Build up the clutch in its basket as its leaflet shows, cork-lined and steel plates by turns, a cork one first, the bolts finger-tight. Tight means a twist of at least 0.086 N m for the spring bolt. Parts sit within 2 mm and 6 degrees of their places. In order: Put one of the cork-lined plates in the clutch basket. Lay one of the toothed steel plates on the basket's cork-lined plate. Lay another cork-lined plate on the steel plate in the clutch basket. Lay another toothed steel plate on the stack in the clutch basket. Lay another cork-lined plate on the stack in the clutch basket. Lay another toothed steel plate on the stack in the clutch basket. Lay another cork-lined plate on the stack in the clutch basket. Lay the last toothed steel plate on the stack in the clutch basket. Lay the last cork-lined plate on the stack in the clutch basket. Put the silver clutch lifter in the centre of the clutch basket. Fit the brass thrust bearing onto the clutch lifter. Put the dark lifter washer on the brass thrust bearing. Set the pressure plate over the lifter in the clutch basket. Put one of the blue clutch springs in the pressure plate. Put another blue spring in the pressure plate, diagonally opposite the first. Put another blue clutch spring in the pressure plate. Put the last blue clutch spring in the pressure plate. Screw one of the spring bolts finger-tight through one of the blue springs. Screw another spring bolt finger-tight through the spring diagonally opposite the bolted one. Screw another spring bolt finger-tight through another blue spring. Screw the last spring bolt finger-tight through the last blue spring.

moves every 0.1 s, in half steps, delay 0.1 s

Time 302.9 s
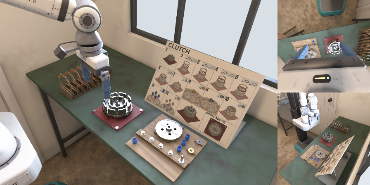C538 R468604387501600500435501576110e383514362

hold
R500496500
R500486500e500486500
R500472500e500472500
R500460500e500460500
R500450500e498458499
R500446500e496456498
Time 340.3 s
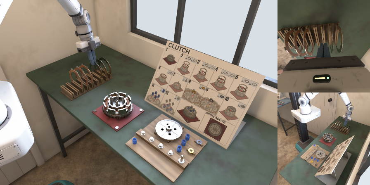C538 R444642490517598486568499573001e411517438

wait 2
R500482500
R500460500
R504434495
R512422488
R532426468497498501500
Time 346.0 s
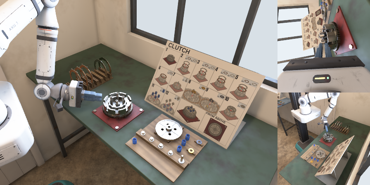C538 R462646426598519503481598500008e414547453

R497474501502506521510
R492454503509516535500
R486442507515526544500
R475442517527538543500
R465452528537550534500
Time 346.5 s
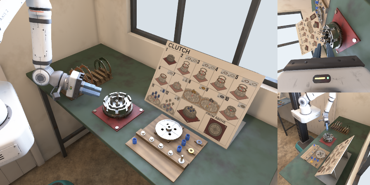C538 R461638427592539495461592508018e411523442

R460470541543558521500
R457482547544562509500
R458490545544564504500
R458490545543564502500
R458490545543562502500
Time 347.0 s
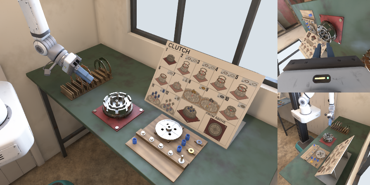C538 R451630437575560473463572559018e400504430

R457490547541562501500
R457490547542562504500
R457490547542562504500
R458490549543562502500
R457492551541562501500
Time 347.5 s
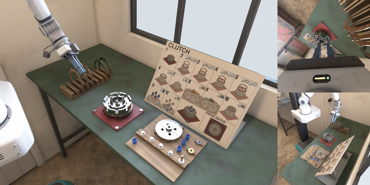C538 R440627448556574462505542590018e397502428

R455494552542560504500
R451498555542560504500
R445512563540558503500
R438528571535552500500
R444536562526538501500
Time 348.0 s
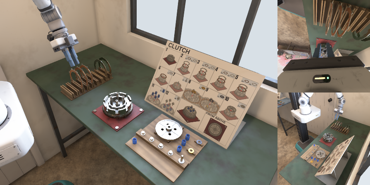C538 R428627462535588468553509584018e395500427

R459530543517522501500
R479518521508510501500
hold
hold
hold
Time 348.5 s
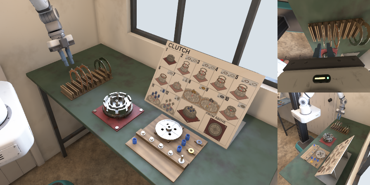C538 R419633473529592474569499573018e393505432

hold
R503508499
R504518495
R509532491
R512540488
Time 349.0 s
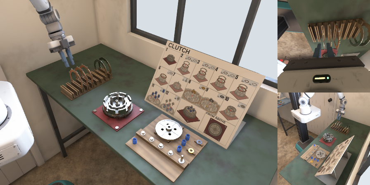C538 R419634472528592474568499573018e393505432

R511536490502500501500
R507524494
R503510497
hold
hold
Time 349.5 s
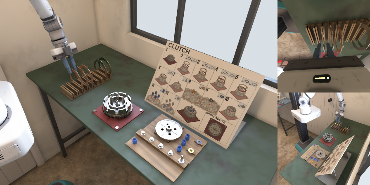C538 R422642470528593475568499573018e395509436

R500500500500500500482
hold
hold
hold
hold
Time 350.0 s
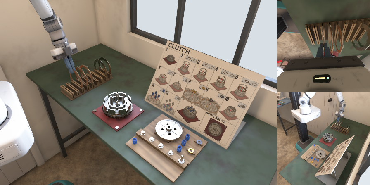C538 R422642470528593475568499573002e395509436

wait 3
R500480500
R501456498
R505430494
R516420483
R541426462497498501500
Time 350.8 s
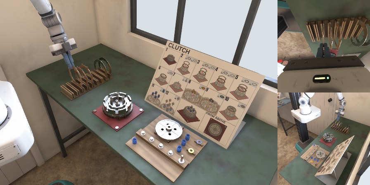C538 R422634470528593475568499573002e395504431

R565440439493490501500
R576456429484474502500
R571468433477456503500
R553482449469442501500
R534496467464434502500
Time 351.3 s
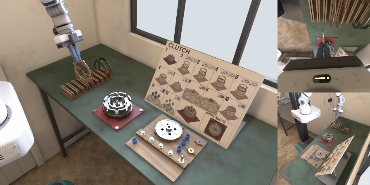C538 R435621457530591472559505581002e400494417

R521504479462430503500
R516506483461428504500
R516504479461428504500
R516506479462428503500
R516506479462430503500
